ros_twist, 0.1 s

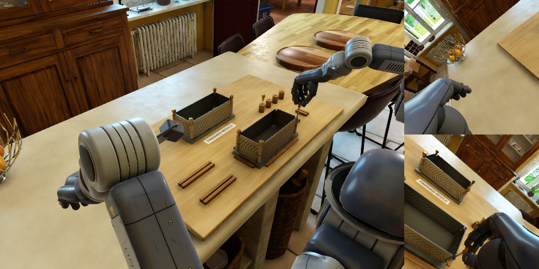R 409 -333 166, 6 -1 -100, 100 -4 6, 7, tips 15 36 125, 21 59 126, 4 56 126, -13 51 122, -27 53 109. L 419 402 269, 0 0 -100, -100 0 0, 96, tips 15 12 123, 21 -106 124, 4 -106 125, -13 -107 122, -28 -104 102. Base. Camera 81 538 677, 54 -60 -60, -75 -66 -1

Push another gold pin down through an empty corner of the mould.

right_twist: {linear: {x: -0.001, y: 0.004, z: -0.018}, angular: {x: 0.02, y: -0.04, z: 0.00}}
right_gripper: {position: 0.000}
right_thumb: {thumb_x: 0.000, thumb_y: 0.000, thumb_z: 0.000}
right_index: {index_x: 0.000, index_y: 0.000, index_z: 0.000}
right_middle: {middle_x: 0.000, middle_y: 0.000, middle_z: 0.000}
right_ring: {ring_x: 0.000, ring_y: 0.000, ring_z: 0.000}
right_little: {little_x: 0.000, little_y: 0.000, little_z: 0.000}
left_twist: {linear: {x: 0.000, y: 0.000, z: 0.000}, angular: {x: 0.00, y: 0.00, z: 0.00}}
left_gripper: {position: 0.096}
left_thumb: {thumb_x: 0.000, thumb_y: 0.000, thumb_z: 0.000}
left_index: {index_x: 0.000, index_y: 0.000, index_z: 0.000}
left_middle: {middle_x: 0.000, middle_y: 0.000, middle_z: 0.000}
left_ring: {ring_x: 0.000, ring_y: 0.000, ring_z: 0.000}
left_little: {little_x: 0.000, little_y: 0.000, little_z: 0.000}
cmd_vel: {linear: {x: 0.000, y: 0.000}, angular: {z: 0.00}}
